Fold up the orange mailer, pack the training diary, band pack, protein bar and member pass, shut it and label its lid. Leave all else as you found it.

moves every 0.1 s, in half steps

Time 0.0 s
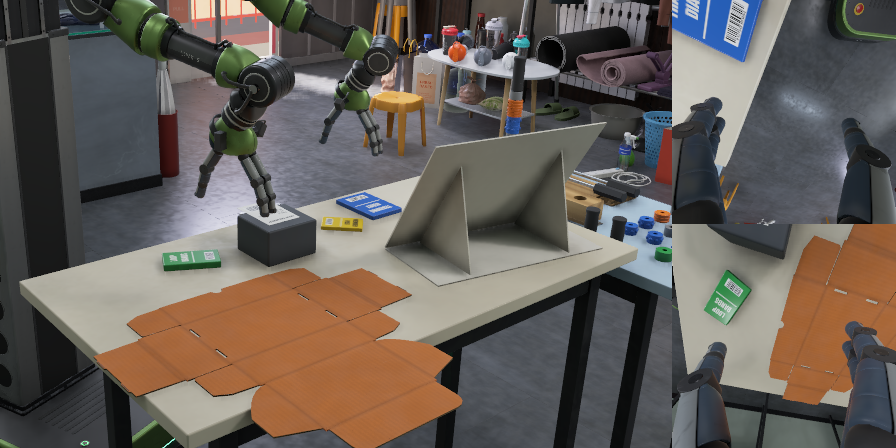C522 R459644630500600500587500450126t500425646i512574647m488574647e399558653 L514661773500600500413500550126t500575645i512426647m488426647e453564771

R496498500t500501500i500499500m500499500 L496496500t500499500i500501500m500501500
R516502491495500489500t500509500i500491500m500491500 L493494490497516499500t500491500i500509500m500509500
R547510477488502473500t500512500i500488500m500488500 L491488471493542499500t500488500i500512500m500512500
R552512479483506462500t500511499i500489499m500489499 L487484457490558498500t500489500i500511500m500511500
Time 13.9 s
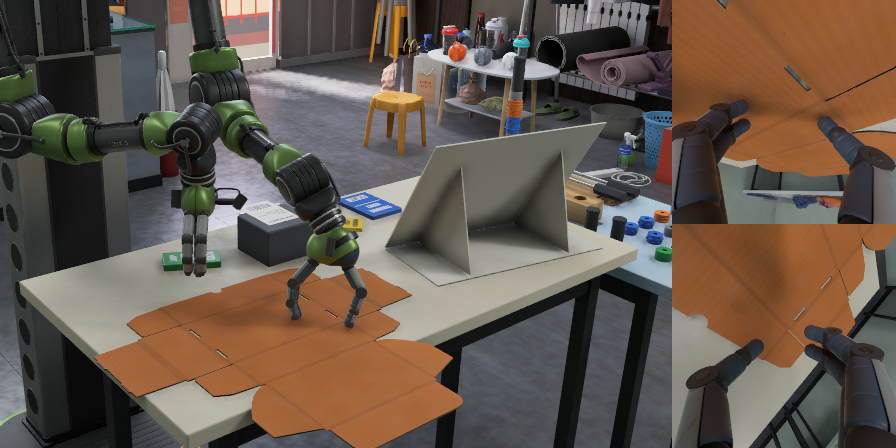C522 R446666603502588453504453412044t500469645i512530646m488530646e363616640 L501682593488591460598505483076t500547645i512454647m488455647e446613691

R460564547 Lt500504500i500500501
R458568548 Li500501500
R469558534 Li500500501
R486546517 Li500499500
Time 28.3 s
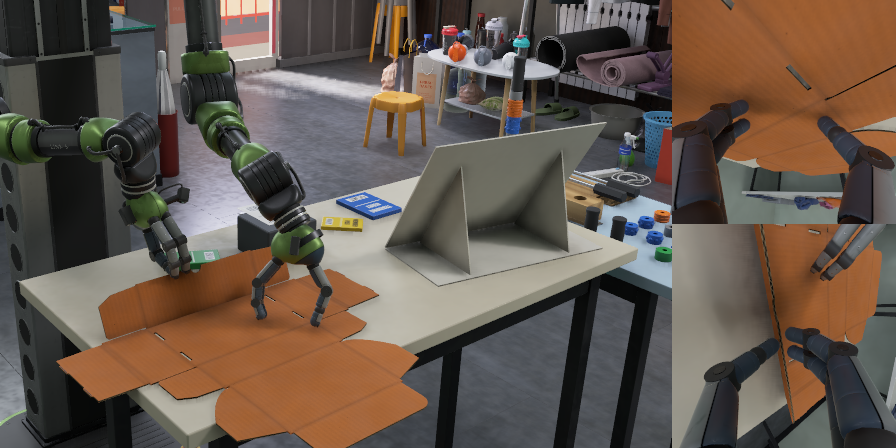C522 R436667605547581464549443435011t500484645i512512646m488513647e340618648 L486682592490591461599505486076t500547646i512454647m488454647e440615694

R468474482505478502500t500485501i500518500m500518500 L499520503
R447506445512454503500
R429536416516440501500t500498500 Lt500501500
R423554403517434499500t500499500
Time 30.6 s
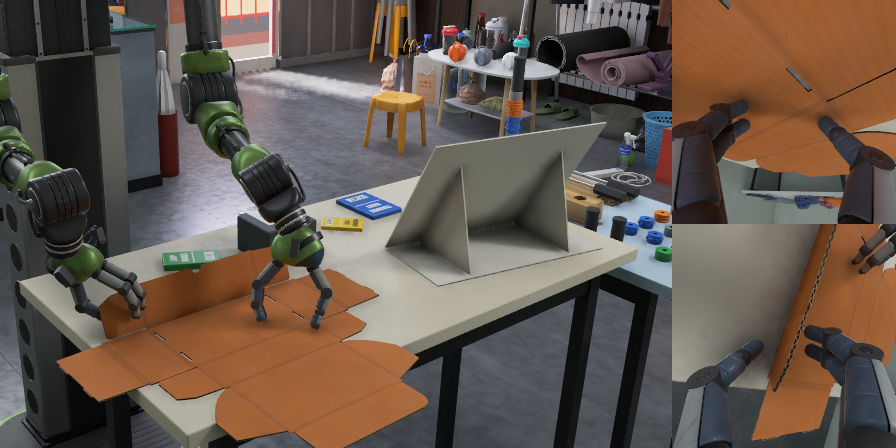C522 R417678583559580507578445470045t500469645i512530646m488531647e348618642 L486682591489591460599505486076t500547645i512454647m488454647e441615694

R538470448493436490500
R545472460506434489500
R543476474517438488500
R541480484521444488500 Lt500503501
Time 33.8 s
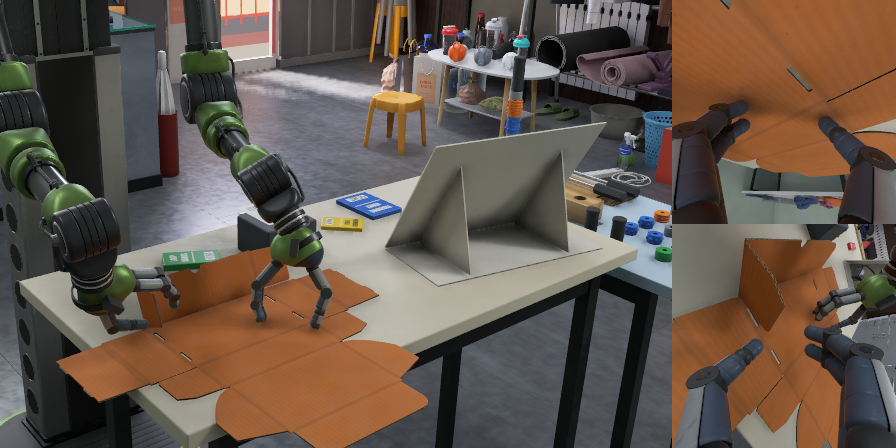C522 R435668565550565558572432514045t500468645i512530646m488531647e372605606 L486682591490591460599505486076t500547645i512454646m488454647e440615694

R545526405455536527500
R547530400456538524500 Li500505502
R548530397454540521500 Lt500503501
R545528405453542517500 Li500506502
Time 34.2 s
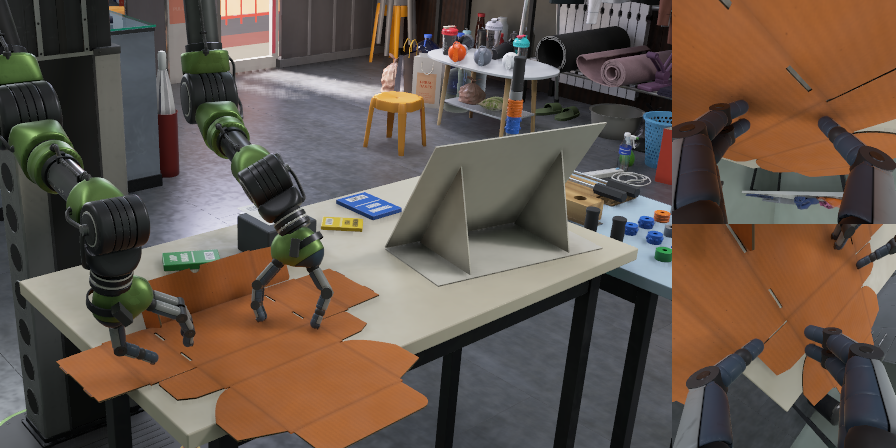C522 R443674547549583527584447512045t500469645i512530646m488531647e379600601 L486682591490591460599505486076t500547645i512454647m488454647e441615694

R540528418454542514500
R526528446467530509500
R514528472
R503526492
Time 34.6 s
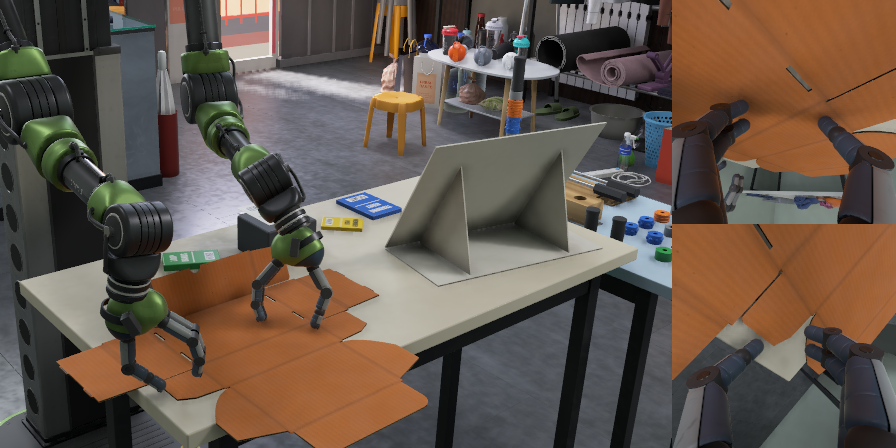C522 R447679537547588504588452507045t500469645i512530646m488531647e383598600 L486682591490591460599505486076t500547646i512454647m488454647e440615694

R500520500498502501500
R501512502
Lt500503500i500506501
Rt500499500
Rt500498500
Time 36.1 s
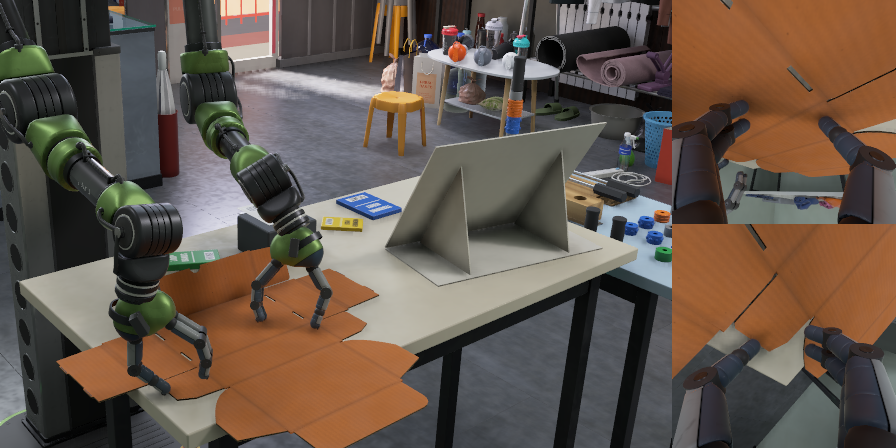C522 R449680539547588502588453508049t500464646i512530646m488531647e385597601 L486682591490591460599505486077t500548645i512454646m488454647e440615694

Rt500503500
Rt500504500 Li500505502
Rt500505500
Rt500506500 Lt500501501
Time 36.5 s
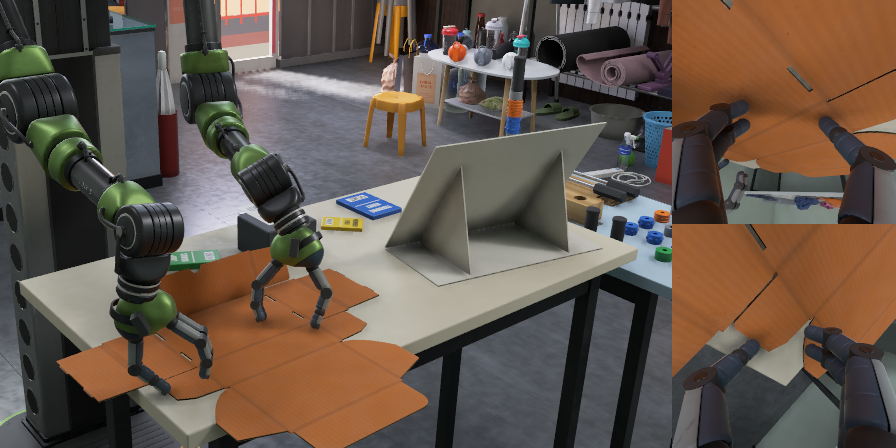C522 R450680539546589502588454508049t500464646i512530646m488531647e385597601 L486682591490591461599505486076t500548645i512454646m488454647e441615694

R505504511t500507500
R502500510t500508500
R501496508 Li500505501
R501492508t500509499 Li500505501
R504484509
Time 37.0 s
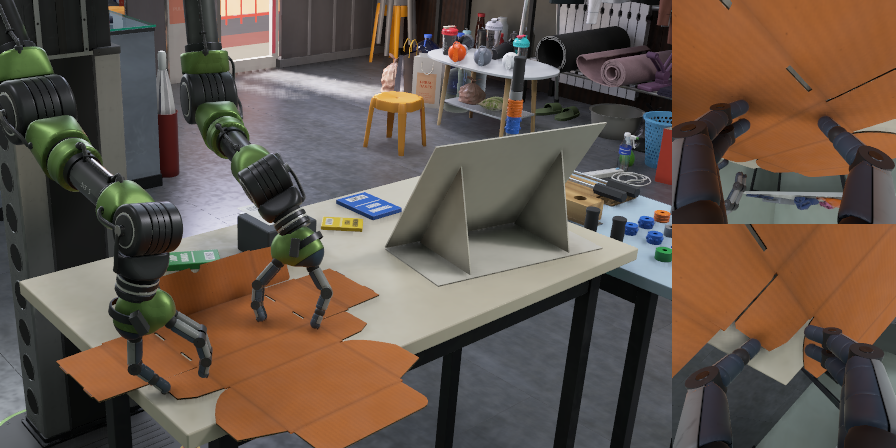C522 R449679539547589502588453508048t500465647i512530646m488531647e384598601 L486682591490591461599505486076t500547646i512454647m488454647e440615694

R505476511t500510498
R511468515
R515462518
R523458522t500509498 Lt500501500
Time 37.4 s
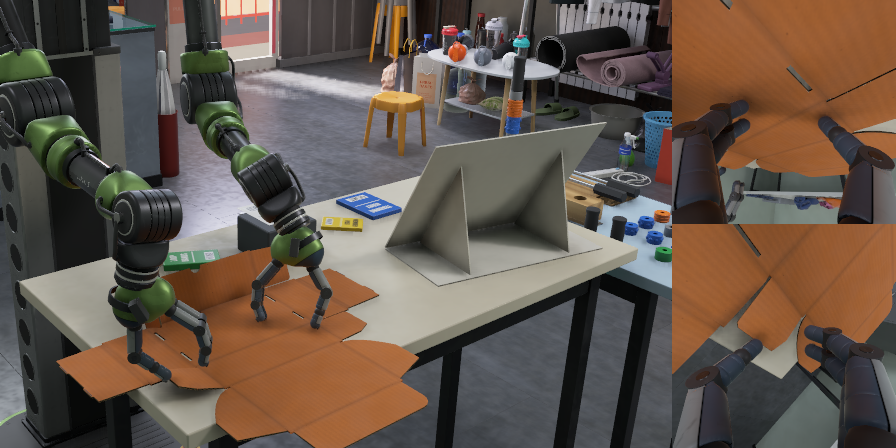C522 R449674539547588502588453508046t500467646i512530646m488531647e383599603 L486682591490591460599505486076t500547646i512454647m488454647e440615694

R528456527
R531460530
R533468529
R524482520t500504500
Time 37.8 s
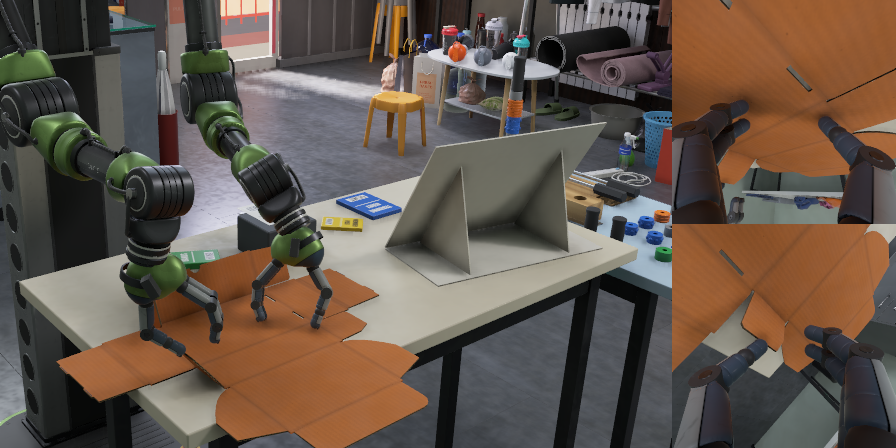C522 R454666544547588503588453507039t500474644i512530646m488531647e384600605 L486682591490591460599505486076t500547645i512454647m488454647e441615694

Rt500501500 Li500505501
Rt500499501
Rt500498501
R501500502t500497501
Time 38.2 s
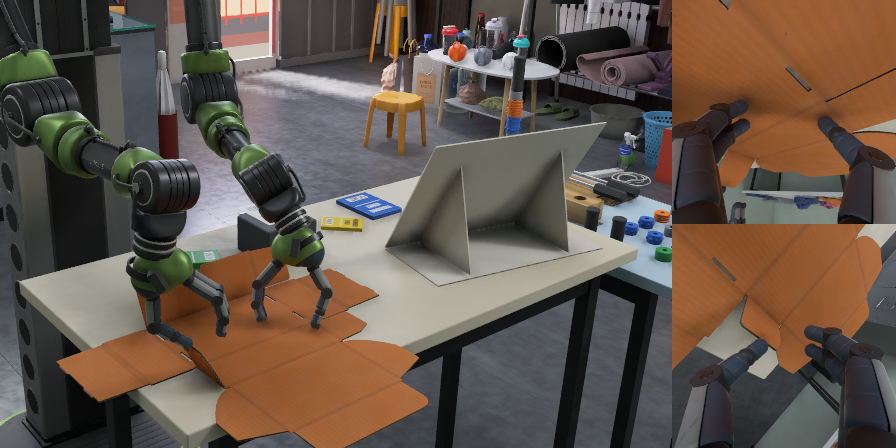C522 R455665545547588503588453507040t500473645i512530646m488531647e385600605 L486682591489591460599505486076t500547645i512453647m488454647e441615694

Rt500497501
Rt500497500
Rt500497500
R490498493t500497500
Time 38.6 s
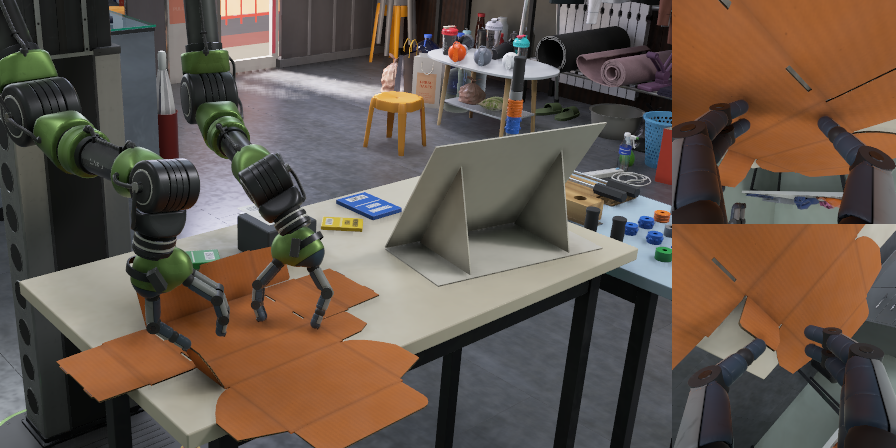C522 R455665545547588503588453507043t500471645i512530646m488531647e385600605 L486682591489591460599505486076t500547645i512454647m488454647e441615694

R475492478t500497500
R460518465
R452560456
R459590468493502494500
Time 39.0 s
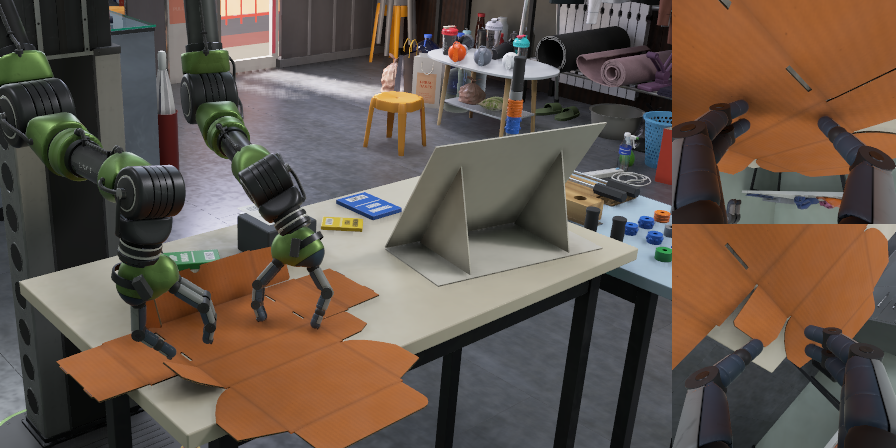C522 R450668540547588503588453507045t500468645i512530646m488531647e383600603 L486682591489591460599505486076t500547645i512454647m488454647e441615694

R476588487484504485500t500501500 Lt500502501i500506501
R500558509482506484500
R520522524486504489500
R528492529490492498500 Li500506500
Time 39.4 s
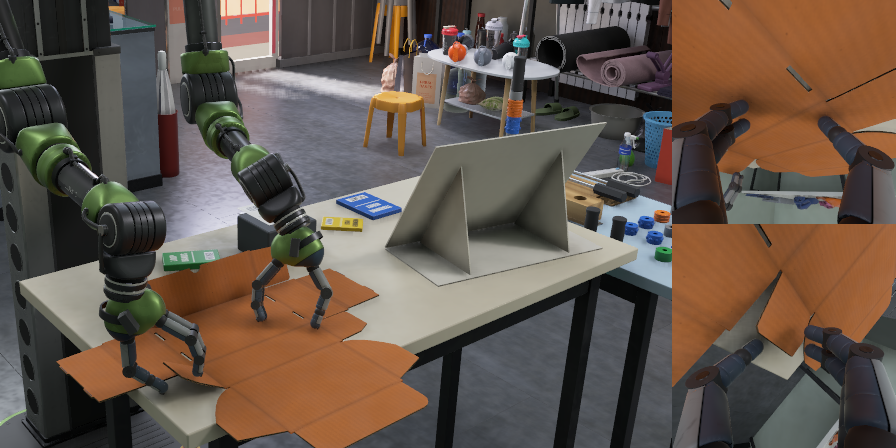C522 R448679539554584495584447509045t500468645i512530646m488531647e379603607 L486682591490591460599505486076t500547646i512454647m488454647e440615694

R528478529486474504500
R523472527484460507500
R520470528483454510500
R520468530483460512500 Lt500502500i500506501
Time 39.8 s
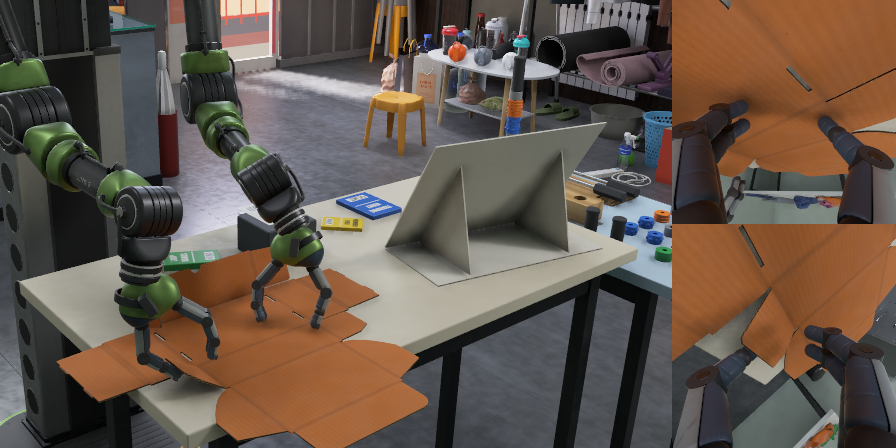C522 R452675544552586498582451529045t500469645i512530646m488531647e379605611 L486682591490591460599504486076t500547646i512454646m488454647e440615694

R528462533485470511500
R536462536487478510500
R542466540489482509500
R547478545491484509500
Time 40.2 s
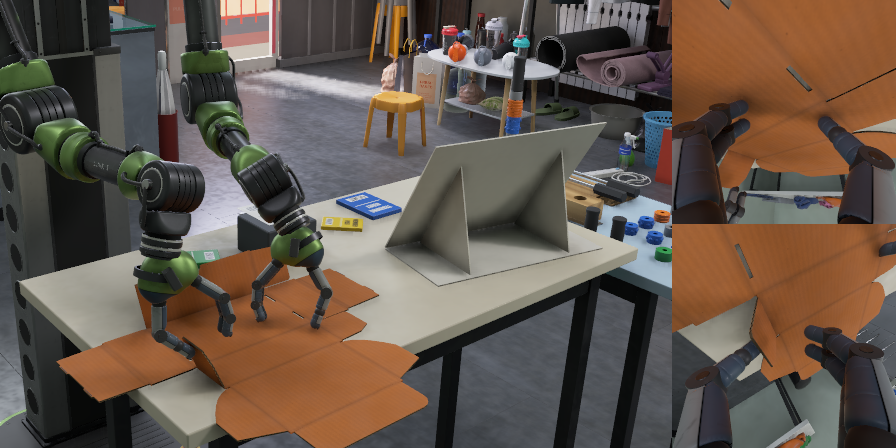C522 R457669550546589499579459546045t500468645i512530646m488531647e381606615 L486682591490591460599505486076t500547646i512454646m488454647e440615694

R549488546491486509500
R550500548491486509500
R550510548491484509500t500501500
R547522545491484509500
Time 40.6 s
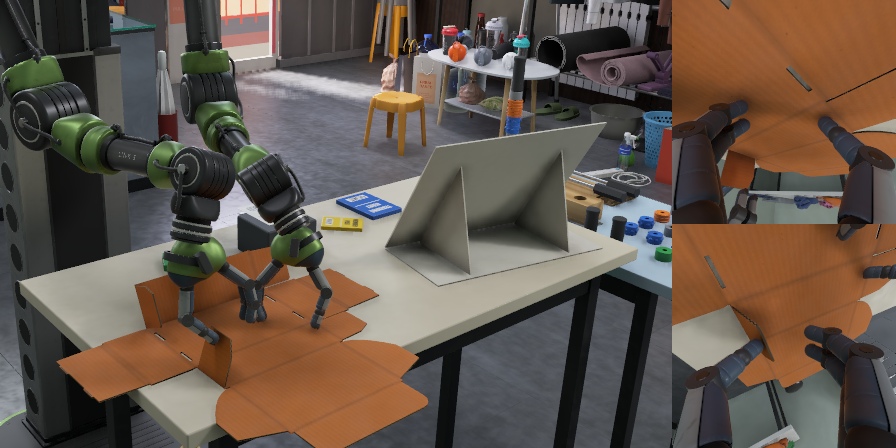C522 R464668557542591498577465553045t500468645i512530646m488531647e385605618 L486682591490591460599505486076t500547646i512454646m488454647e440615694

R543534542491484509500
R537546538492484510500
R532552532492484510500 Li500507502
R523544522494486507500
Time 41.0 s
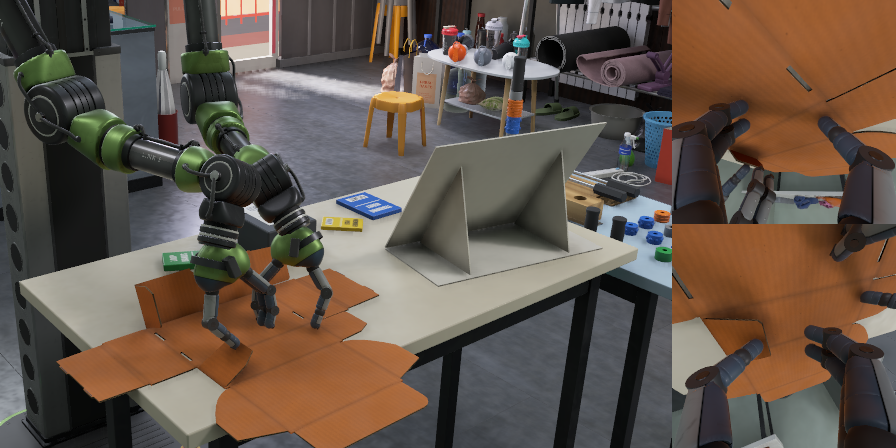C522 R471674564537593496573473563045t500468646i512530646m488531647e391602620 L486682591490591460599505486076t500547646i512454646m488454647e440615694

R512528512
Rt500501500
hold
Rt500501500
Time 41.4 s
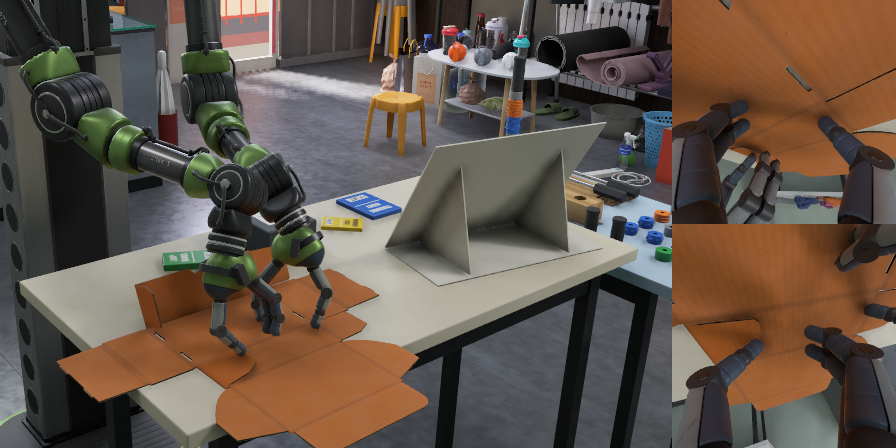C522 R474678566535593496571476567045t500469645i512530646m488531647e393601620 L486682591489591460599505486076t500547646i512454647m488454647e441615694

hold
hold
Li500507501
Lt500502500
Li500507500
R499502498
hold
hold
Rt500499500
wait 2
R494488496502504499500t500499500
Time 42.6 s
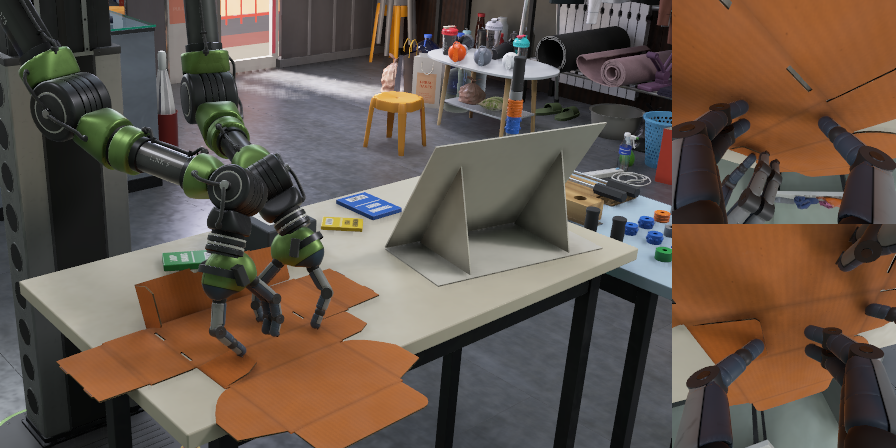C522 R473678566535593496571476566044t500469645i512530646m488531647e393601620 L486682591490591460599505486076t500547645i512454646m488454647e440615694

R485468487505508496500
R477454478507514492500t500499500 Li500507501
R468452468508516490500
R463460462508516490500
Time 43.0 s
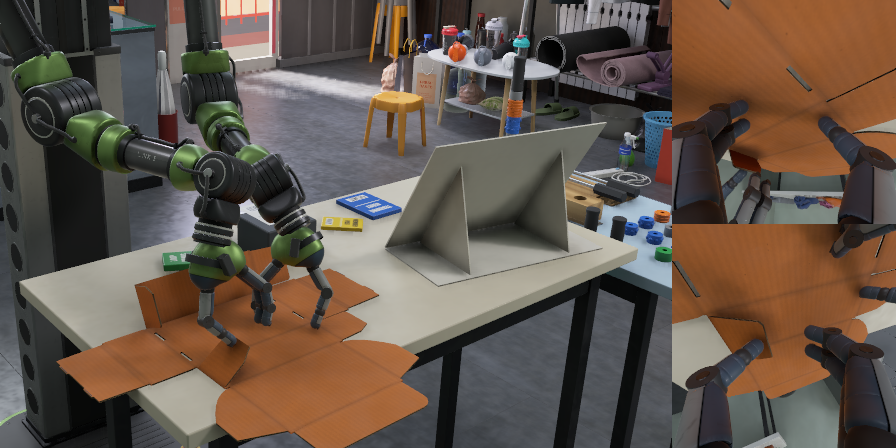C522 R469671562539592497574470560045t500468645i512530646m488531647e389603619 L486682591490591460599505486076t500547645i512454646m488454647e441615694

R457468458509516491500
R454470457507512492500
R452470458 Lt500501501
R433474458504500498500
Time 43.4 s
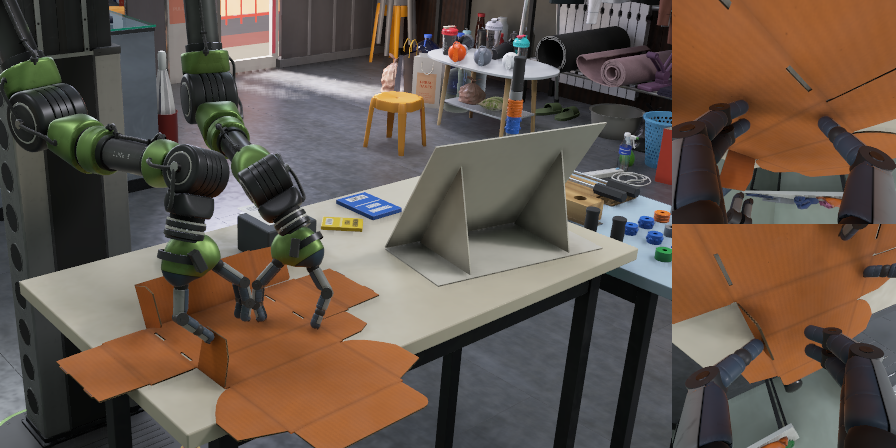C522 R463666556543590498577465554045t500468645i512530646m488531647e383606618 L486682591490591460599505486076t500547645i512454646m488454647e441615694

R400484458505492498500
R369504463507488497500
R353522470508486494500
R349538476506486495500
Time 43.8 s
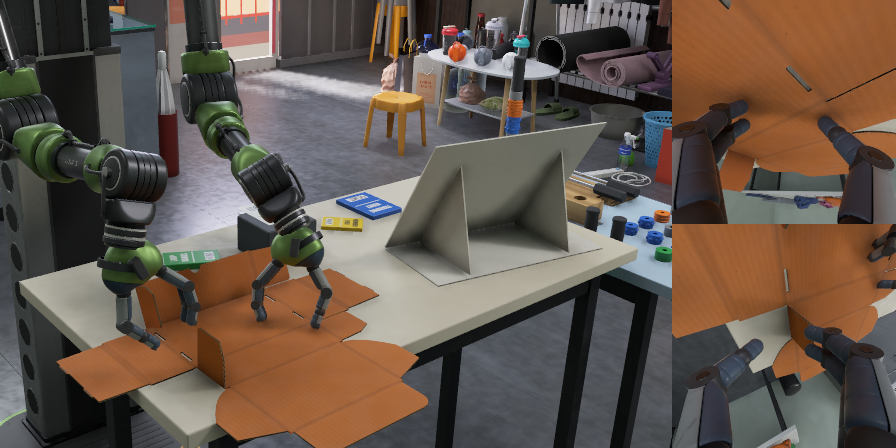C522 R443666549545589504573461556045t500468645i512530646m488531647e371610619 L486682591490591460599505486076t500547646i512454646m488454647e440615694

R350546480506486495500 Li500508501
R352552484507486492500 Lt500502500
R355554485507484492500
R384544491506486493500
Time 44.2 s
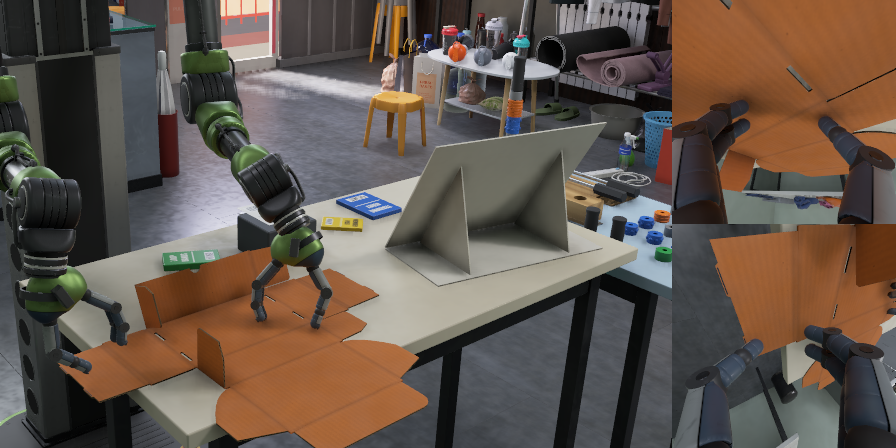C522 R417674546548587512566455560045t500468645i512530646m488531647e358614624 L486682591490591460599505486076t500547646i512454646m488454647e441615694

R431526494503492497500
hold
hold
Lt500500501
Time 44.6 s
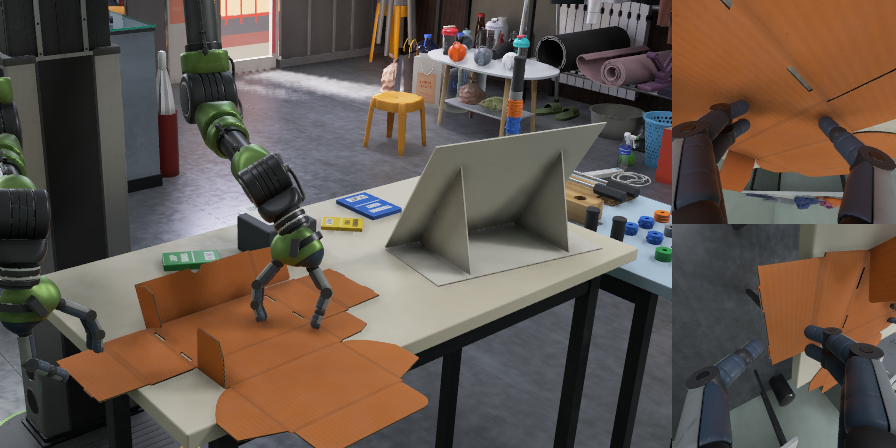C522 R409677545549586515563453562045t500468645i512530646m488531647e355615625 L486682591490591460599505486076t500548645i512454646m488454647e441615694

hold
hold
R503500501 Lt500501500i500507501
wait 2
R503500501
hold
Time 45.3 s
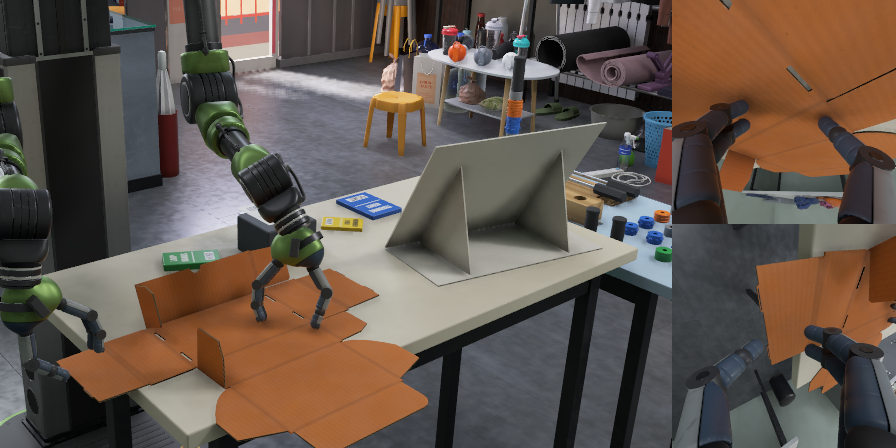C522 R409677545549586515563453562045t500468645i512530646m488531647e355615625 L486682591490591460599505486076t500547645i512454647m488454647e441615694

hold
R503504501
R506528504
R513552509
R528552523
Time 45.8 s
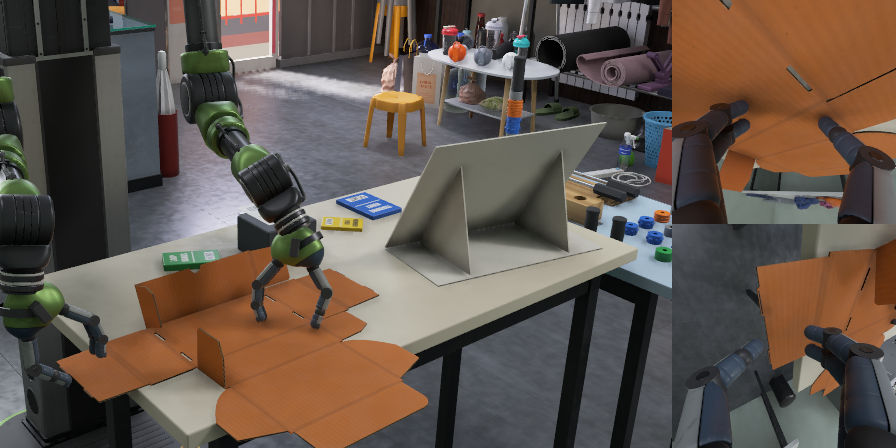C522 R409680546549586515563453562045t500468645i512530646m488531647e356615625 L486682591490591460599505486076t500547645i512454647m488454647e441615694

R538528531
R533492529
R523462521
R516426515t500501500
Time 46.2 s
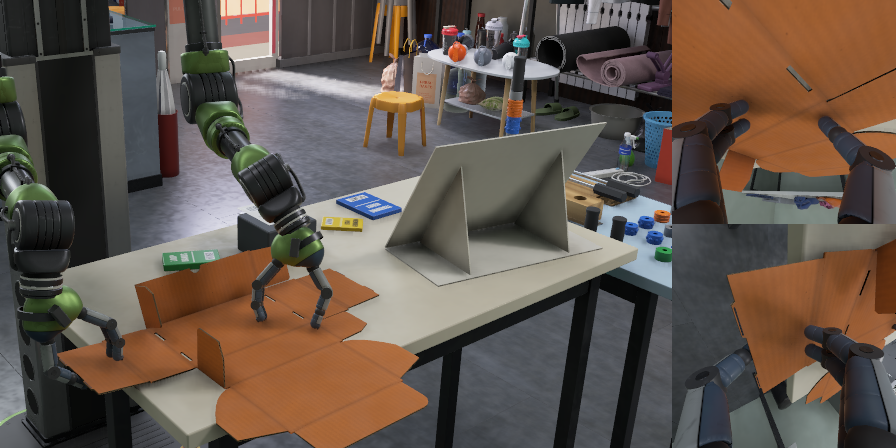C522 R415682550549586515563454562046t500467645i512530646m488531647e356615627 L486682591490591460599505486076t500547645i512454647m488454647e441615694

R521398517501500502500 Lt500500501
R536378530499500503500
R553374544498500505500t500502500
R575380563496500506500
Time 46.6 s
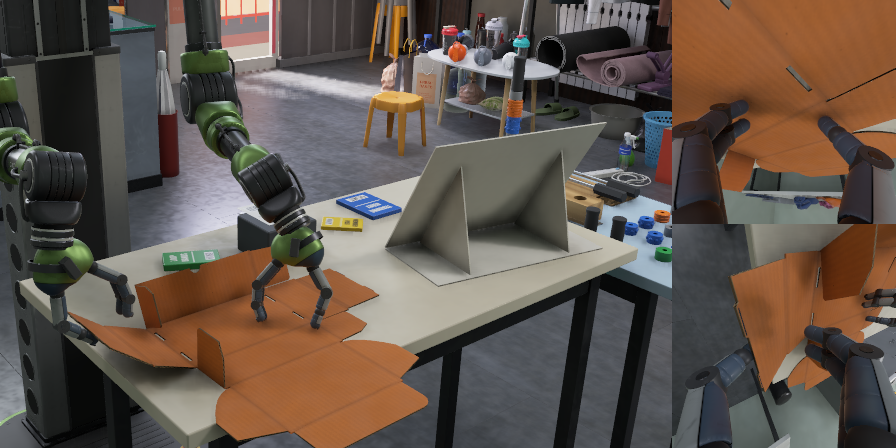C522 R420664555547587514564455562046t500468646i512530646m488531647e357616629 L486682591490591460599505486076t500547646i512454647m488454647e441615694

R593394579496500506500
R608420594496500506500t500502500
R612446596
R582472570
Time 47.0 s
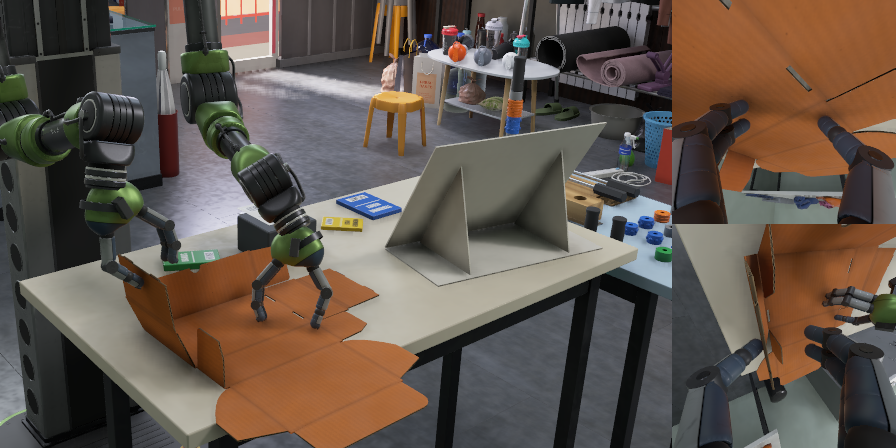C522 R434649567545589511566459563045t500468646i512530646m488531647e362615630 L486682591490591460599505486076t500547646i512454647m488454647e441615694

R538486531
R480490480 Lt500501500
R435488444
R406492420500500500500
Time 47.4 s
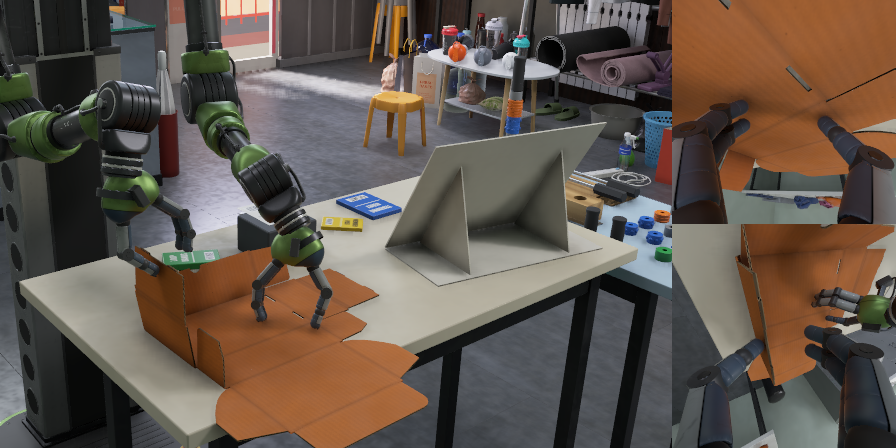C522 R437646570544589511566459563044t500469646i512530646m488531647e363615630 L486682591490591460599505486076t500547646i512454647m488454647e441615694

R396500411 Lt500501500
R403508417t500501499
R418512432t500500499
R448508458t500499500
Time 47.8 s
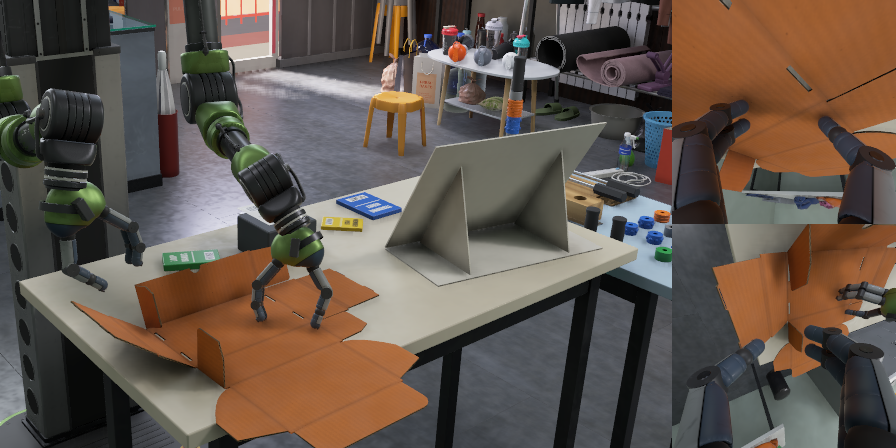C522 R421646556544589512566459563044t500470645i512530646m488531647e359615627 L486682591490591460599505486076t500547645i512454647m488454647e441615694

R475504478
hold
hold
hold
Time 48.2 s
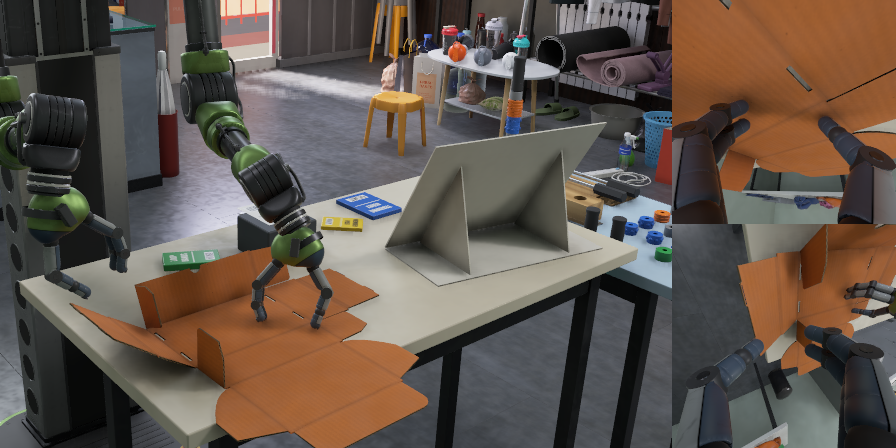C522 R417647553544589511566460564045t500468645i512530646m488531647e359615626 L486682591489591460599505486076t500547645i512454647m488454647e441615694

Rt500496500i500504500m500504500 L500490504t500496500i500508500m500504500
R508506503497498499500t500487500i500513500m500513500 L497464508501496502500t500488500i500513500m500512500
R539530518487488500500t500485500i500515500m500515500 L487450525501474508500m500512500
R574556537474478501500 L475450547500448515500t500489500i500505500m500511500
